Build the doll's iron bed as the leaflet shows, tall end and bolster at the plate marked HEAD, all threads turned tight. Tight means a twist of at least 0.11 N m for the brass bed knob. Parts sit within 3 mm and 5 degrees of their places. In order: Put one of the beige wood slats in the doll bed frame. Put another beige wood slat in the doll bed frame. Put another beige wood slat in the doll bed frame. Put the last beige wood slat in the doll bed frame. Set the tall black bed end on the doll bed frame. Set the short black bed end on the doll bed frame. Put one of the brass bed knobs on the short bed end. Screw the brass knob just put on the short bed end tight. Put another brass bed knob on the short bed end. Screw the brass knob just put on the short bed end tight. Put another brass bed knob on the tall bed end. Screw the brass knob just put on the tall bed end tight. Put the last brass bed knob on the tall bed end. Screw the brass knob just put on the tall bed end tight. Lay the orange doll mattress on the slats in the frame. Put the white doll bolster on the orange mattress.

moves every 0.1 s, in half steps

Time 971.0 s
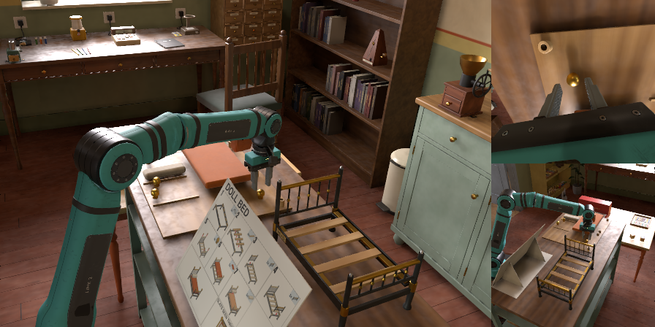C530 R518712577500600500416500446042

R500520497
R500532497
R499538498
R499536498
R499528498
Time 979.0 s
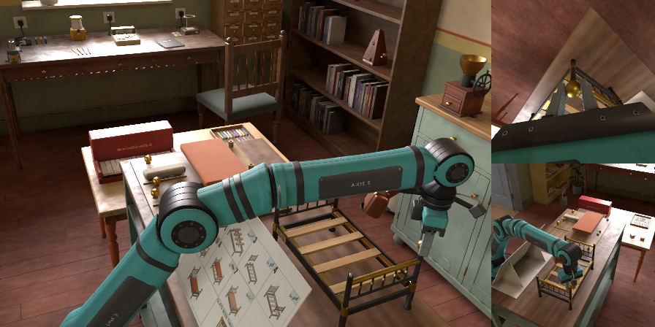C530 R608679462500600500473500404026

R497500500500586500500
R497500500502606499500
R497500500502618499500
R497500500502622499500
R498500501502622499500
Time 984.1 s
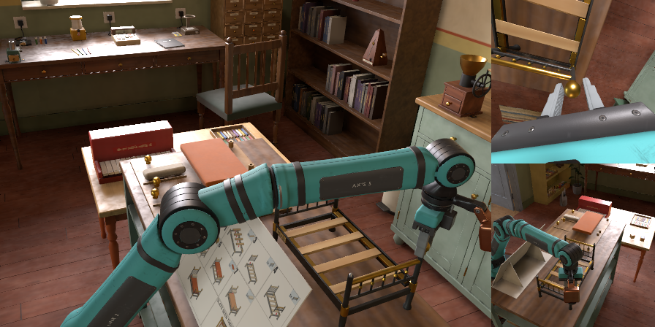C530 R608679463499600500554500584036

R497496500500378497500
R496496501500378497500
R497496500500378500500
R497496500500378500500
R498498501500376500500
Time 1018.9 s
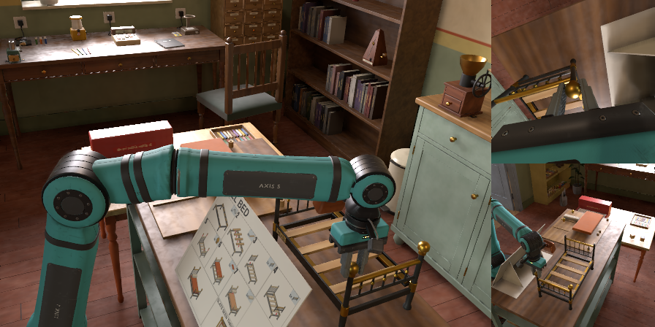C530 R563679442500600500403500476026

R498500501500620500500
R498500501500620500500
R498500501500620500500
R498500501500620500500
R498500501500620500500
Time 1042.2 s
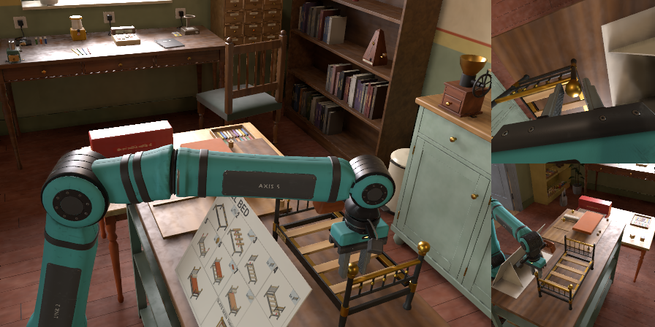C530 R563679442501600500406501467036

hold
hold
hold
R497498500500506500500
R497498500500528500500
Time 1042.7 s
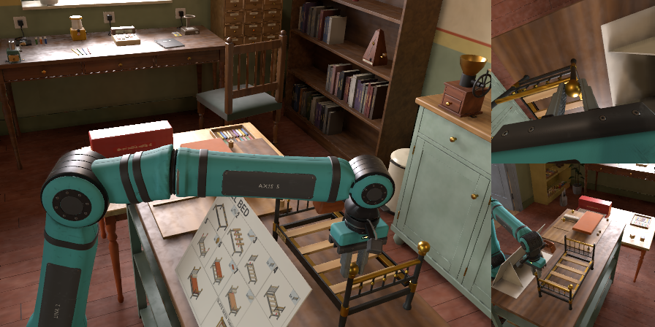C530 R563679442501600500405501469026

R497498500500556500500
R497498500500586500500
R497498500500608500500
R497498500500622500500
R497498500500626500500
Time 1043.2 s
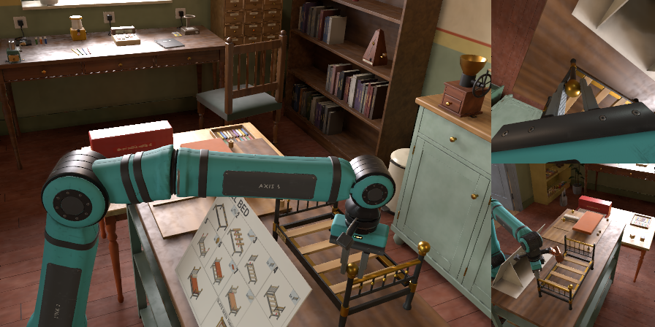C530 R563680442500600500406500535026

R496498501500626500500
R496496501500626500500
R496496501500626500500
R497496500500626500500
R498496501500626500500
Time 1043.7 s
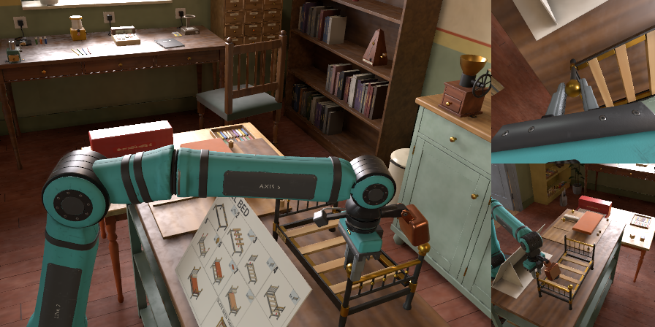C530 R563680441500600500489500599026

R497496503500626500500
R497496503499626498500
R497496503499624498500
R497496500500626500500
R497496500502626499500
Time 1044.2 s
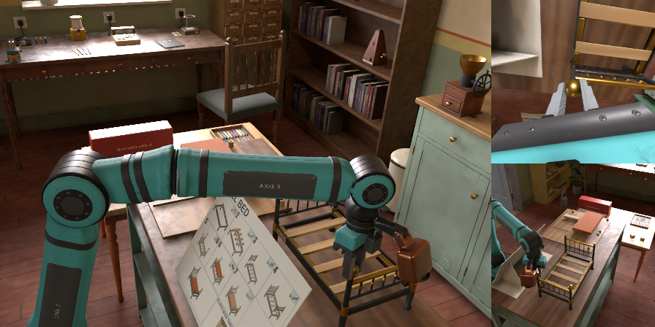C530 R563680442500600500578500562026

R497496500500626500500
R496496501500624500500
R498496501500610500500
R498496501500588500500
R498498501500554500500
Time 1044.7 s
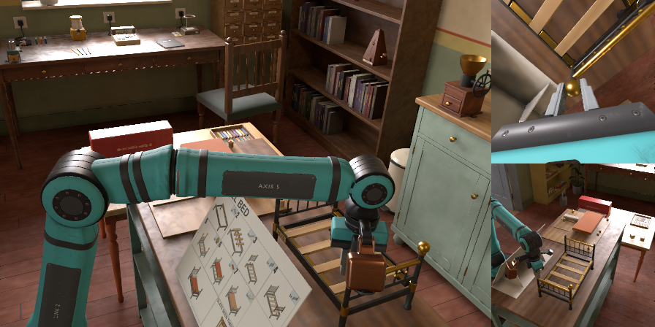C530 R562679442500600500599500483026

R498498501500526500500
hold
hold
hold
R497498500500502500515
hold
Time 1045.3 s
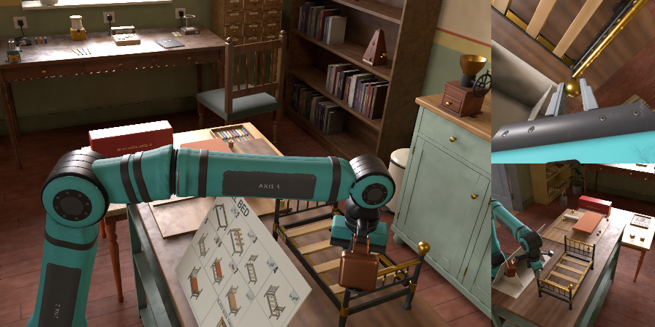C530 R563679442500600500597500477027

hold
R497496500500500500500
hold
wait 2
R497484503
R497470503
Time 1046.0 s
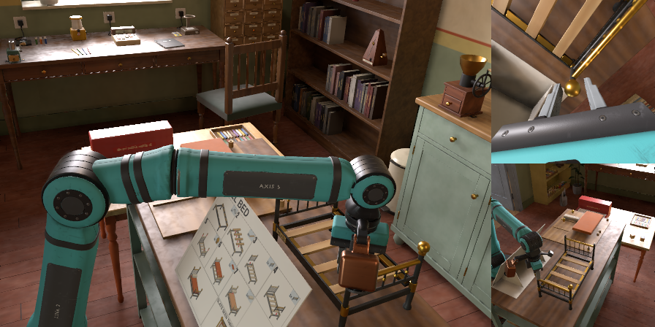C530 R563679442500600500597500477041

R494452505499498498500
R490444513500492497500
R478444539500476494500
R463454568501460492500
R450468592498446488500
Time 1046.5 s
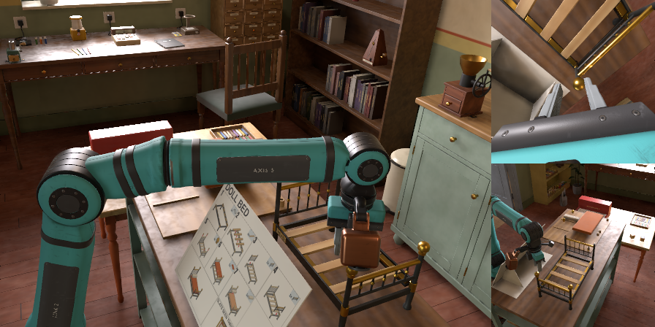C530 R560668448503600500599497490041

R443478603500438487500
R441488610498434486500
R441490613500432484500
R439494614500432484500
R439494614500432484500
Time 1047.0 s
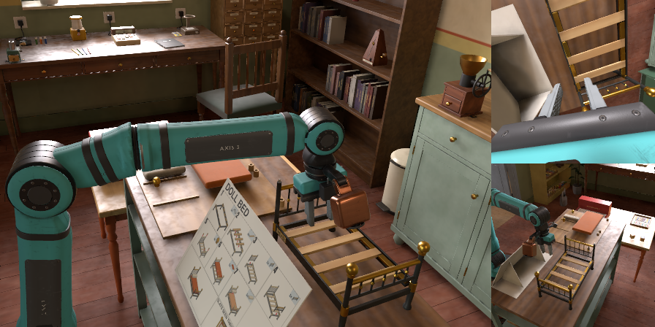C530 R548666470512599502593488535041

R439494614499432483500
R439494614499434483500
R439494614499434483500
R439494614497434484500
R436496614496432483500
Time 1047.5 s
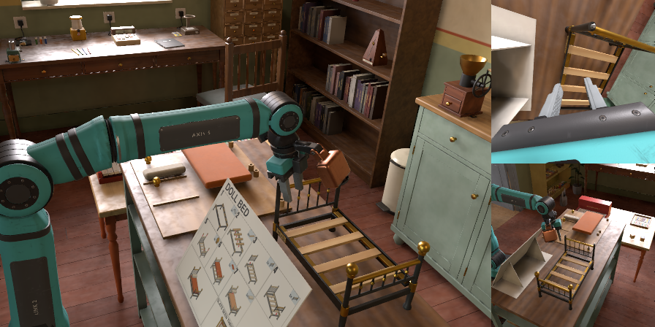C530 R534665496522597509560479578041

R432498612497432484500
R428502608496434485500
R426502604494434487500
R422506603492434488500
R419510602492432491500
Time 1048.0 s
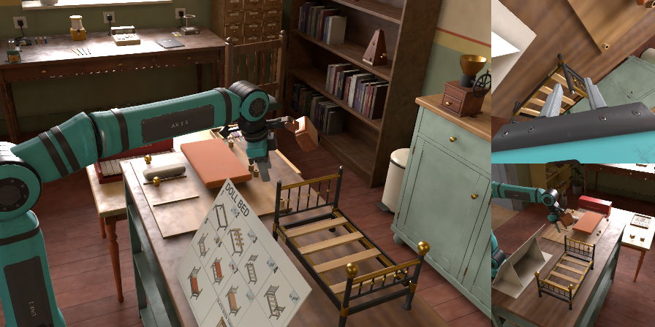C530 R517665523526595518504481598041

R415514598491432492500
R411516593491434492500
R407518589489434493500
R405522586489434496500
R404524581487434498500
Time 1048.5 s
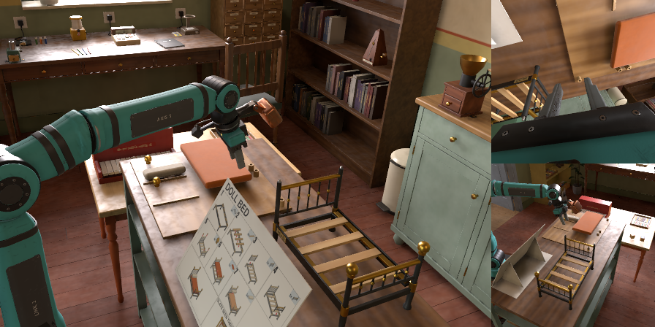C530 R498669542522595521457490590041

R401528578486434499500
R399528575484436500500
R397532574484436500500
R398532571483436501500
R396534569484436503500
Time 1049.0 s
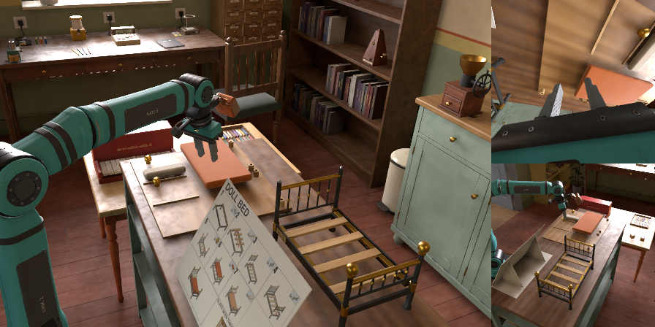C530 R473677561513598517415502552041

R398532568484436503500
R398532568486434502500
R398532568486434502500
R398534568485436504500
R401540565485438504500
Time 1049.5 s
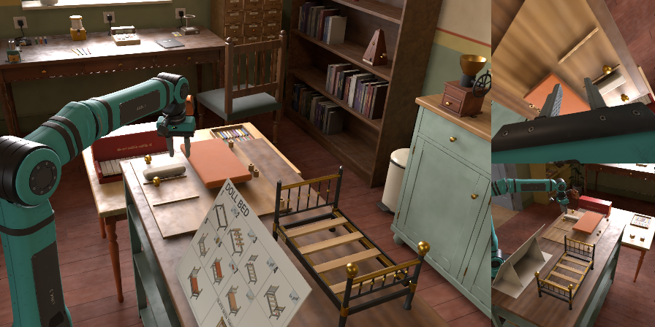C530 R450684577505599509400505503041

R405550564487438503500
R413564558490444503500
R425578550491450505500
R443590538493464504500
R461592525494476502500
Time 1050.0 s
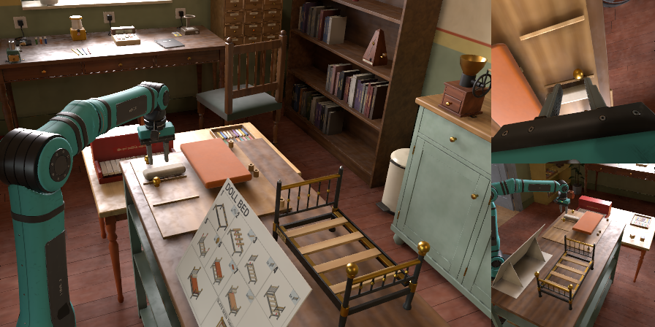C530 R432698589501600502407502463041

R478576511497486503500
R491550505
R497524500
hold
hold
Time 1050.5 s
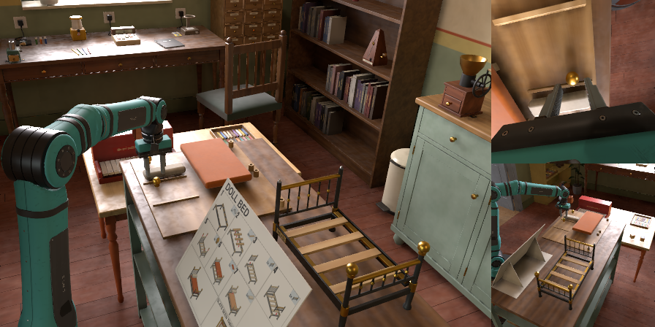C530 R428711592500600500411500455041

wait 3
R502498496
hold
R502498496
hold
hold
R500508497
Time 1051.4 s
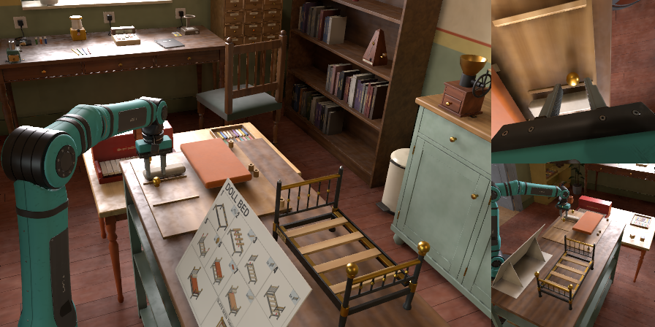C530 R429712592500600500411500455041

R502518496
R502532496
R502540496
R499538496
R500528497
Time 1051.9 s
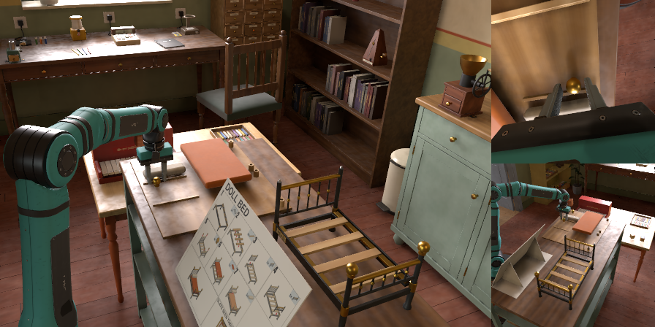C530 R429719591500600500411500455041

R499514496
hold
R499498498
hold
hold
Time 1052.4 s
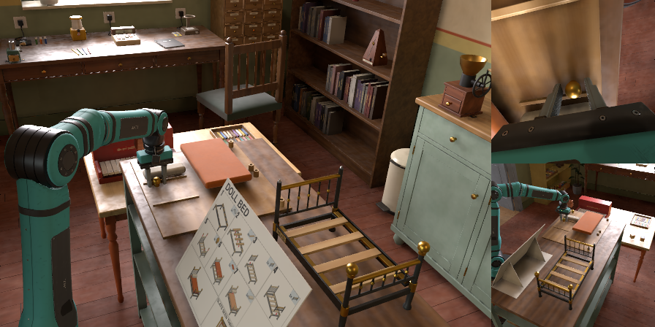C530 R429721591500600500411500455041

R500496497500500500460
hold
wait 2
R499498498
hold
hold
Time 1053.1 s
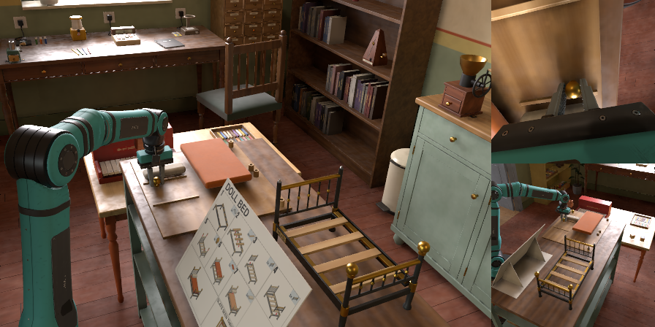C530 R429721591500600500411500455026

R500486497
R503472497
R512452492502496499500
R527442488506492498500
R554436480510486497500
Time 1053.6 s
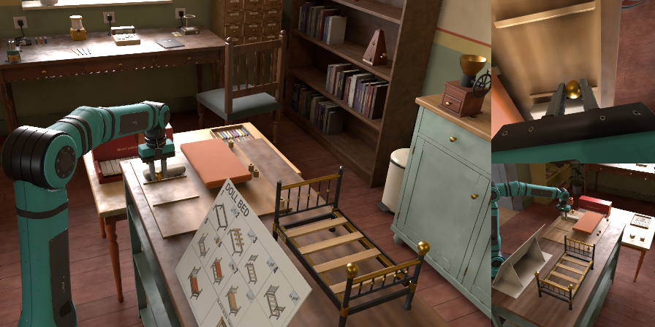C530 R432713590501600502412502452026

R580436471513482494500
R599440466515478493500
R607446462515474490500
R610452462515474487500
R611454461514474486500
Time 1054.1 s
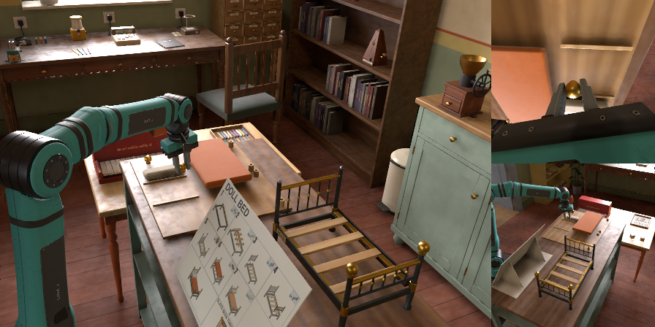C530 R453702584504599513422512439026

R611456461513474484500
R613454460511474483500
R611454458510474481500
R613454460507474481500
R613454460503474482500
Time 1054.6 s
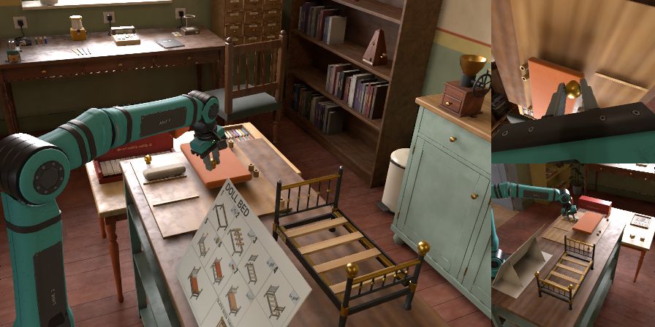C530 R481691575513596525440528425026

R613454460499476483500
R613456457497476484500
R612456455496476485500
R612456455491476486500
R610456457488476489500
